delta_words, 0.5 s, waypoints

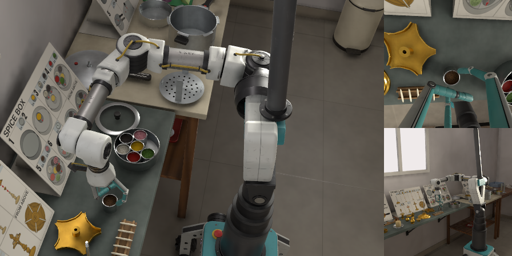R -153 1427 917, 6 100 7, 63 -9 77, 70, tips 0 53 155, 31 18 199, -31 17 199. Camera 1479, 6 76 65, 100 -8 0

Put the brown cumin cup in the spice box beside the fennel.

R left 1 down 13 tipaway 0 open 1t500500500i500499500m500500500
